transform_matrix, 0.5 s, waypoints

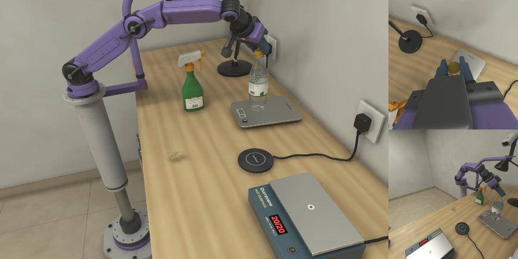R 264 632 1140, -39 58 -72, 83 56 0, 31. Camera 1129 261 1493, -81 12 -58, 21 97 -10
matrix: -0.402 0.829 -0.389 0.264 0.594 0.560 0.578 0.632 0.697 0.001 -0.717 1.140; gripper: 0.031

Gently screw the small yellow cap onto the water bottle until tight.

matrix: -0.190 0.964 -0.187 0.266 0.694 0.266 0.669 0.634 0.694 -0.003 -0.720 1.132; gripper: 0.000
